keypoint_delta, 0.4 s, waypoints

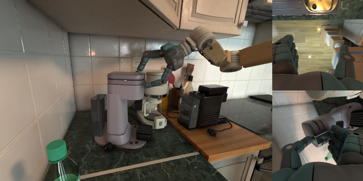R 44 63 563, -81 57 15, 51 81 -30, 62, tips 0 -33 177, 43 55 184, 14 55 184, -14 55 184, -43 55 184. L 587 -144 -227, 0 100 0, -26 0 97, 156, tips 0 97 180, 43 -93 183, 14 -93 183, -14 -93 183, -43 -93 183. Camera 1291, 1 25 97, 100 -2 0

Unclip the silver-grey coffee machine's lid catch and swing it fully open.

R470481494521544516550530508t500498504i500500500m500500500r500500500l500500500 L499500500500501500500501500
